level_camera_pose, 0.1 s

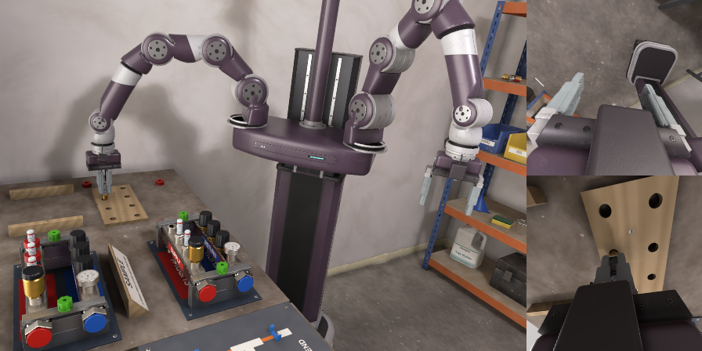R -452 552 1173, -1 100 0, 87 1 50, 12. L 481 373 880, 0 100 0, -94 0 35, 94. Base. Camera 600, 4 36 93, 100 -10 0
R387638543499600500587501550012 L620593470500600500406500535094 B500500500

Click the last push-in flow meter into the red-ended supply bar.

R389628541499600500587501550009
